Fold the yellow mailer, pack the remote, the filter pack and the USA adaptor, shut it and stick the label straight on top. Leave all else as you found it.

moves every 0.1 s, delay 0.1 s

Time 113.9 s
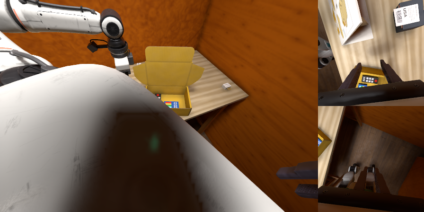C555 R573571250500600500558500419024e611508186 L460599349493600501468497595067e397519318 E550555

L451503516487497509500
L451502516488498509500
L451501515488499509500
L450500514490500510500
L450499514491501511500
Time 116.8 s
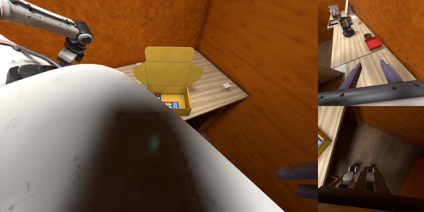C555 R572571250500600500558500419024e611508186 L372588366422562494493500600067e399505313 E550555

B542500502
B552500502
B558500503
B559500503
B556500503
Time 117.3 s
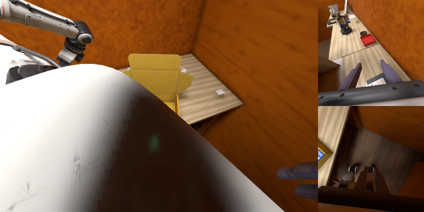C555 R572571250500600500558500419024e609508184 L372588365422562494493500600067e397504311 E550555

B548500502
B537500502
B524500501
hold
B501500500
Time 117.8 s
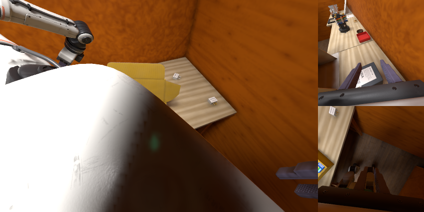C556 R572571250500600500558500419024e610508185 L372588365421561494493500600067e398504312 E550555

hold
B502500500
B504500500
B505500500
B506500500
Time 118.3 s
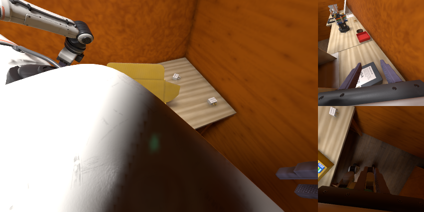C555 R572571250500600500558500419024e611508186 L372588365421562494493500600067e399504312 E550555

B506500501
B507500501
B507500500
B508500500
B509500500
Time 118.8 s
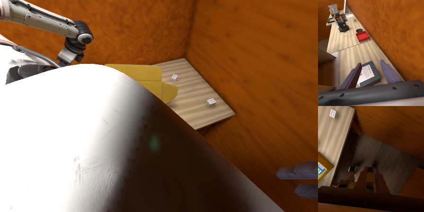C555 R572571250500600500558500419024e611508186 L372588365422562494493500600067e399504312 E550555

B509500501
B509500501
B510500501
B511500500
B511500500
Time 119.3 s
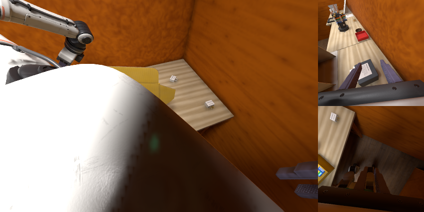C555 R572571250500600500558500419024e611508186 L372588365422562494493500600067e399504312 E550555

B510500500
B510500501
B511500501
B511500501
B511500500
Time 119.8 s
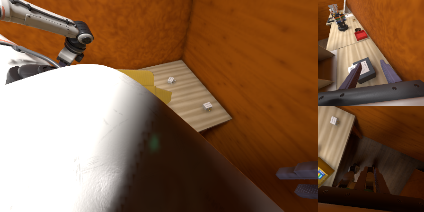C555 R572571250500600500558500419024e611508185 L372588365422562494493500600067e399504312 E550555

B510500500
B510500500
B509500501
B509500501
B508500500
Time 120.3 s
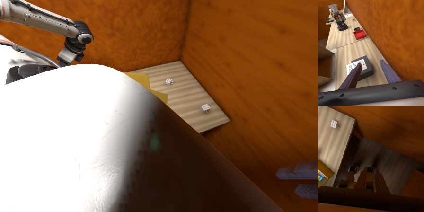C555 R572571250500600500558500419024e611508185 L372588365421562494493500600067e399504312 E550555

B508500500
B507500500
B506500501
B505500501
B505500500
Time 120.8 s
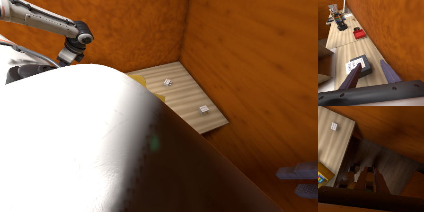C555 R572571250500600500558500419024e611508186 L372588365421562494493500600067e399504312 E550555

B504500500
B503500500
hold
B501500500
hold
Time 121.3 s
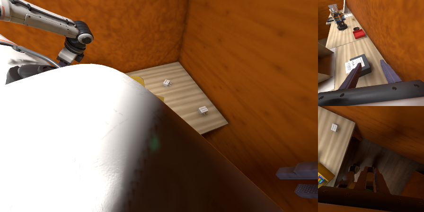C555 R572571250500600500558500419024e611508186 L372588365421562494493500600067e399504313 E550555

hold
hold
hold
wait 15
L509507507
L520516516
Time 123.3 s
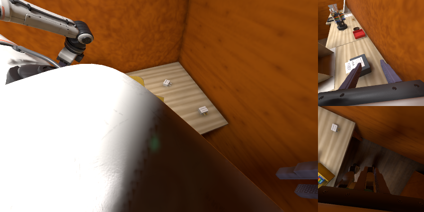C555 R572571250500600500558500419024e611508186 L372588366421562494493500600067e399504313 E550555

L529523523
L534527527
L536529529
L536529529
L537529529500501500500
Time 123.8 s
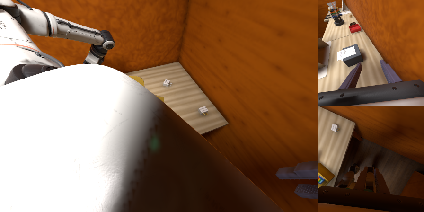C555 R572571250500600500558500419024e611508186 L389602379422562494492500600067e405521328 E550555

L537529529
L536529529
L535528528501501500500
L529523523
L521516517
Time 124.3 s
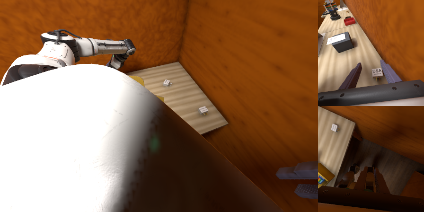C555 R572571250500600500558500419024e611508186 L409617395422562494493501600067e420547340 E550555

L511508510
hold
hold
hold
hold
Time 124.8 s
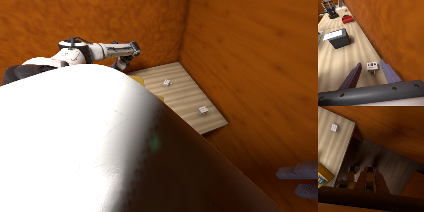C555 R572571250500600500558500419024e611508186 L413620398422562495493500600067e427554342 E550555

L496510500500502500500
L493519499500502500493
L491524499
L491525499
L493522500500501500500
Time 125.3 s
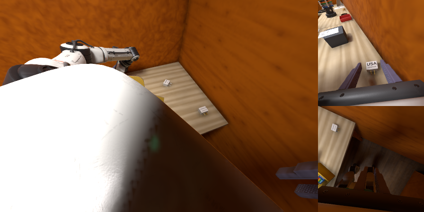C555 R572571250500600500558500419024e611508186 L409628398421562496495500600060e427556342 E550555

L496517500
L499512501
hold
hold
L503504500499500500493
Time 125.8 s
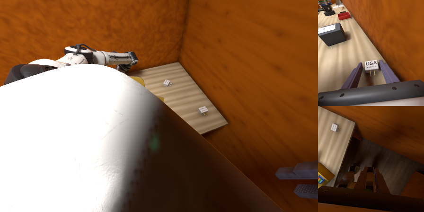C555 R572571250500600500558500419024e611508187 L407633398421561497495499600060e428558342 E550555

hold
hold
hold
L503504501500501500493
hold
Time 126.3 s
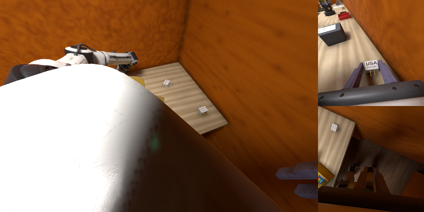C555 R572571250500600500558500419024e611508187 L407633398421561496495500600046e428559342 E550555

L503504500499500500493
L503504500
L503504500499500499493
hold
L503504501
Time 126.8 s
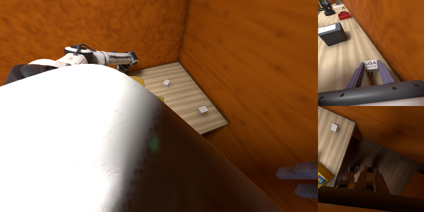C555 R572571250500600500558500419024e611508187 L407633398421562496495499600045e428558342 E550555

hold
hold
L503495500
L505486499499502500500
L513476492498507496500
L521470484497512492500
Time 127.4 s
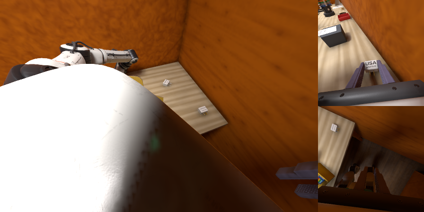C555 R572571250500600500558500419024e611508186 L408629397422562498498500600045e426556341 E550555

L529465479496515490500
L535465476495516490500
L538468476494516491500
L540472476494516492500
L544475477494516493500
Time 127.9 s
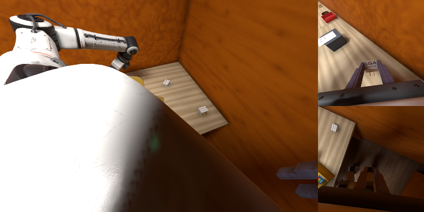C555 R572571250500600500558500419024e611508186 L426611386436575514528505596045e412536336 E550555

L546478478494516494500
L548482479494516494500
L548486479495516495500
L540490483496512497500
L529494489497508499500
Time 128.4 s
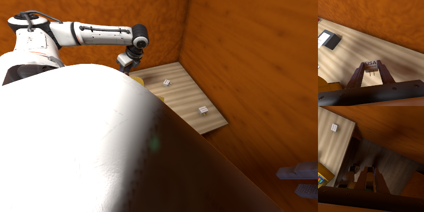C555 R572571250500600500558500419024e611508186 L451601374450583524556509583045e413535337 E550555

L523497492497507499500
L522498492498506499500e511505508
L522498491498506499500e512500508
L525498491498507499500e516496510
L527499490497507499500e519494511
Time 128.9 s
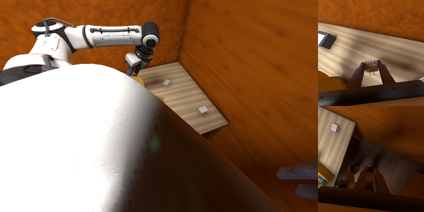C555 R572571250500600500558500419024e611508186 L464599370454585527566512574045e420541341 E550555

L528498491498507499500e521495511
L532499489498508499500e524498511
L542499485497511499500e532498513
L549498481497514499500e541493514
L551497478498516499500e543486513
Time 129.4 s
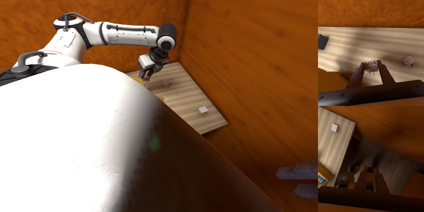C555 R572571250500600500558500419024e611508186 L484599363460587530578514561045e433539347 E550555

Re500501499 L550495477498517498500e543482509
L549494476498517498500e543478505
L548494474499518498500e543475502
L547493473500519497500e541470498
L546492471500520496500e537470495
